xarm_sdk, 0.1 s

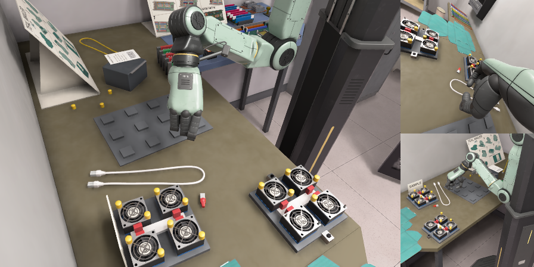R 379 273 105, 0 0 -100, 9 100 0, 8, tips 22 37 129, 24 76 131, 7 52 89, -13 48 79. Base. Camera 419 794 594, -9 -72 -69, -100 7 5
arm.set_servo_cartesian([379.0, 272.8, 105.2, 179.9, -0.3, 175.0])
arm.set_gripper_position(58)
arm.move_thumb(22.4, 37.0, 128.7)
arm.move_index(23.5, 75.5, 130.8)
arm.move_middle(7.5, 52.4, 89.0)
arm.move_ring(-13.4, 48.2, 79.4)
base.move(0.0, 0.0, 0.0)

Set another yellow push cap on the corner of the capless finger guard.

arm.set_servo_cartesian([378.8, 272.8, 105.2, 179.9, -0.2, 175.0])
arm.set_gripper_position(60)
arm.move_thumb(22.6, 37.1, 128.6)
arm.move_index(23.4, 75.4, 130.7)
arm.move_middle(7.4, 52.6, 89.3)
arm.move_ring(-13.4, 48.2, 79.5)
base.move(15.9, -0.7, -5.1)
